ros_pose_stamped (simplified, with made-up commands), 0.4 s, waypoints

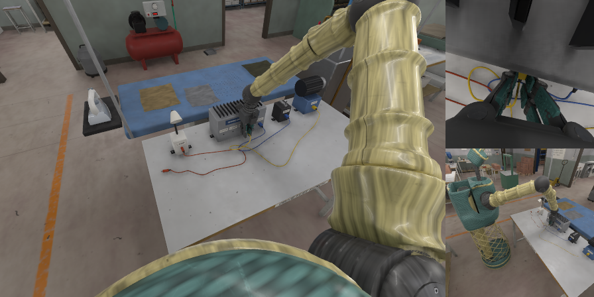R 743 -473 62, 5 0 -100, -2 -100 0, 16. Base. Head -26 47. Camera 121 -36 738, 61 -30 -73, -44 -90 0
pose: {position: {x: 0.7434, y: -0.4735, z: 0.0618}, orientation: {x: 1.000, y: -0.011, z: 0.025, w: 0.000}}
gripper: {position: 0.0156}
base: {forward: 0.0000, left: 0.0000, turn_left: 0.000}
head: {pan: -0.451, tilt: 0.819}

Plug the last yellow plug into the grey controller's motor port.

pose: {position: {x: 0.7479, y: -0.4734, z: 0.0598}, orientation: {x: 1.000, y: -0.011, z: 0.025, w: 0.000}}
gripper: {position: 0.0004}
base: {forward: 0.0001, left: 0.0000, turn_left: 0.001}
